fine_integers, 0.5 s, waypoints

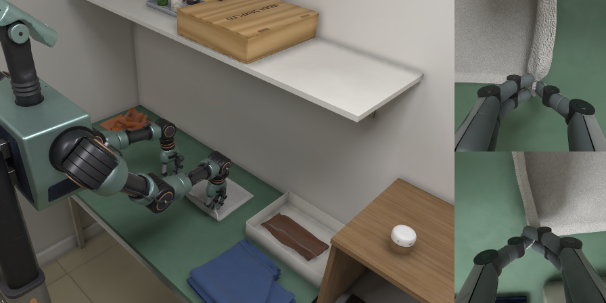R 602 -125 74, 5 12 -99, 100 -1 5, 0, tips 0 -5 145, 12 -1 144, -12 8 147. L 603 127 72, 6 -12 -99, -100 0 -6, 1, tips 0 14 146, 12 -3 147, -12 -6 146. Base. Camera -299 -1027 1243, 59 56 -58, 71 -71 4
60157,-12491,7356,-21873,-21827,-1874,0,0,-516,14549,1152,-129,14373,-1152,846,14706,60333,12700,7164,21834,-21822,1962,75,0,1368,14599,1152,-277,14664,-1151,-556,14618,0,0,0

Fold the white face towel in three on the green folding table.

61973,-12549,8640,-21624,-21560,-2357,0,0,1222,13566,1152,-781,14035,-1152,-757,14012,62113,12866,8500,21510,-21663,2422,0,0,-497,13738,1151,1084,14030,-1152,676,14021,3,-4,-1
